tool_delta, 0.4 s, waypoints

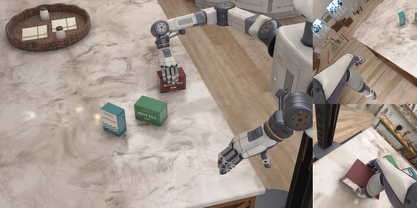R 24 1096 1560, 0 100 0, 31 0 -95, 63, tips 15 7 125, 21 86 125, 4 85 125, -13 84 122, -27 84 109. L 200 821 756, 0 100 0, 100 0 -6, 96, tips 15 12 123, 21 -106 124, 4 -106 125, -13 -107 122, -28 -104 102. Camera 2072, -3 63 78, 100 4 0

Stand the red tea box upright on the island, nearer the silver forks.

R500500458500500500484t502536494i499479498m500488498r500495499l500498500 L500500500
